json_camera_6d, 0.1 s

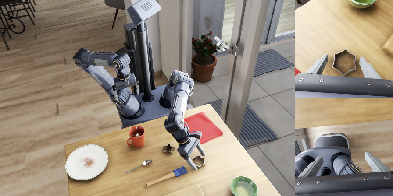R -110 -14 1433, 8 75 65, -95 26 -18, 110. L 242 294 1227, 54 79 27, -55 58 -60, 83. Camera 1064, -8 -75 -65
{"right": {"position": [-0.110, -0.014, 1.433], "rotation": [0.303, 0.606, -0.735, -0.949, 0.259, -0.177], "gripper": 0.110}, "left": {"position": [0.242, 0.294, 1.227], "rotation": [0.633, -0.176, -0.754, -0.550, 0.583, -0.598], "gripper": 0.083}}

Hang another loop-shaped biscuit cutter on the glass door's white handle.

{"right": {"position": [-0.110, -0.014, 1.433], "rotation": [0.302, 0.606, -0.736, -0.950, 0.258, -0.177], "gripper": 0.110}, "left": {"position": [0.243, 0.296, 1.228], "rotation": [0.633, -0.176, -0.754, -0.551, 0.583, -0.598], "gripper": 0.072}}
